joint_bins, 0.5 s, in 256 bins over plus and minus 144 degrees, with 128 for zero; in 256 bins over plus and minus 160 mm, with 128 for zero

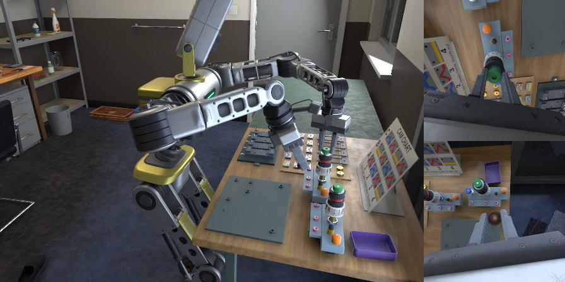R joints 131 67 -114 120 -86 72 38, 447 -252 279, 45 12 -88, 26 -96 0, 25. L joints 102 14 -101 73 -76 86 -52, 509 42 186, 0 0 -100, -95 32 0, 27. Torso joints 357. Base. Camera 472 -1044 703, -29 86 -43, 95 32 -2

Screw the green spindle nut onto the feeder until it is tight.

128 128 128 128 128 128 128 30 126 128 132 128 125 130 73 44 128 128 128 128
